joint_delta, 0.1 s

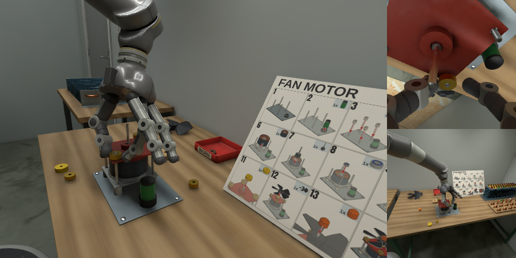R joints 17 36 -35 92 -23 73 -1, 403 -448 911, -32 -19 -93, 43 -90 4, 30, tips 0 -29 175, 30 113 166, 0 25 178, -30 113 166. Torso joints 658. Camera 223 -852 1111, 66 67 -33, 73 -69 5

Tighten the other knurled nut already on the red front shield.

R516481511512516484477501t500501500i500511492m500500500r500510492
